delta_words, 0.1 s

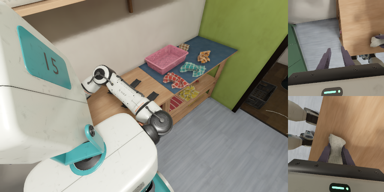R -454 744 331, 0 100 0, -76 0 65, 37. L -669 601 184, -5 100 7, 79 0 61, 40. Base. Camera 773, -7 75 66, 100 9 0

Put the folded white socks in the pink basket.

R right 1 up 10 tipaway 0 close 1 L right 0
